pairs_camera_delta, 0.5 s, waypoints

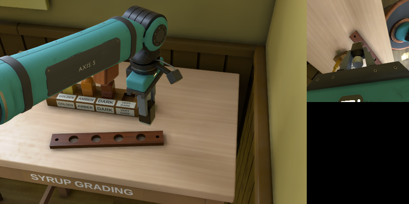R -16 9 933, 2 74 67, -42 62 -67, 34. Camera 761, -1 -74 -67

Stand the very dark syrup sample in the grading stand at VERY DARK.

position x=-41 y=-125 z=+35 rotation rx=+0.1 ry=-8.0 rz=-7.0 grip=-8
